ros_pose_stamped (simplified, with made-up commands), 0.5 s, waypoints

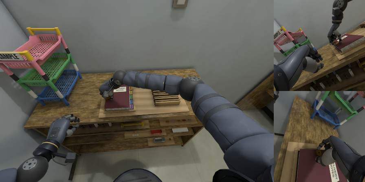R 579 111 63, 0 0 -100, 53 85 0, 15, tips 11 27 124, 19 68 125, 7 45 66, -10 42 59, -22 41 53. L 406 248 102, 55 -14 -82, -83 4 -56, 8, tips 15 -35 124, 21 -58 126, 4 -58 125, -12 -59 122, -28 -61 109. Base. Head -8 48. Camera 128 -10 611, 66 -9 -75, -13 -99 0
right_pose: {position: {x: 0.5790, y: 0.1111, z: 0.0628}, orientation: {x: 0.278, y: 0.961, z: 0.002, w: 0.001}}
right_gripper: {position: 0.0149}
right_thumb: {thumb_x: 0.0107, thumb_y: 0.0267, thumb_z: 0.1242}
right_index: {index_x: 0.0192, index_y: 0.0683, index_z: 0.1253}
right_middle: {middle_x: 0.0066, middle_y: 0.0447, middle_z: 0.0658}
right_ring: {ring_x: -0.0099, ring_y: 0.0417, ring_z: 0.0587}
right_little: {little_x: -0.0218, little_y: 0.0412, little_z: 0.0529}
left_pose: {position: {x: 0.4056, y: 0.2475, z: 0.1018}, orientation: {x: -0.646, y: 0.702, z: -0.252, w: 0.162}}
left_gripper: {position: 0.0081}
left_thumb: {thumb_x: 0.0149, thumb_y: -0.0350, thumb_z: 0.1243}
left_index: {index_x: 0.0207, index_y: -0.0580, index_z: 0.1258}
left_middle: {middle_x: 0.0041, middle_y: -0.0582, middle_z: 0.1248}
left_ring: {ring_x: -0.0125, ring_y: -0.0594, ring_z: 0.1218}
left_little: {little_x: -0.0278, little_y: -0.0607, little_z: 0.1094}
base: {forward: 0.0000, left: 0.0000, turn_left: 0.000}
head: {pan: -0.133, tilt: 0.845}

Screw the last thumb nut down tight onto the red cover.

right_pose: {position: {x: 0.5793, y: 0.1111, z: 0.0632}, orientation: {x: 0.282, y: 0.959, z: -0.002, w: -0.001}}
right_gripper: {position: 0.0000}
right_thumb: {thumb_x: 0.0102, thumb_y: 0.0468, thumb_z: 0.1229}
right_index: {index_x: 0.0238, index_y: 0.0482, index_z: 0.1219}
right_middle: {middle_x: 0.0066, middle_y: 0.0447, middle_z: 0.0685}
right_ring: {ring_x: -0.0100, ring_y: 0.0418, ring_z: 0.0593}
right_little: {little_x: -0.0216, little_y: 0.0412, little_z: 0.0530}
left_pose: {position: {x: 0.4056, y: 0.2475, z: 0.1018}, orientation: {x: -0.643, y: 0.706, z: -0.252, w: 0.160}}
left_thumb: {thumb_x: 0.0148, thumb_y: -0.0354, thumb_z: 0.1242}
left_index: {index_x: 0.0210, index_y: -0.0571, index_z: 0.1250}
left_middle: {middle_x: 0.0041, middle_y: -0.0581, middle_z: 0.1252}
left_ring: {ring_x: -0.0125, ring_y: -0.0600, ring_z: 0.1217}
left_little: {little_x: -0.0277, little_y: -0.0607, little_z: 0.1094}
base: {forward: -0.0001, left: 0.0000, turn_left: 0.000}
head: {pan: -0.132, tilt: 0.842}
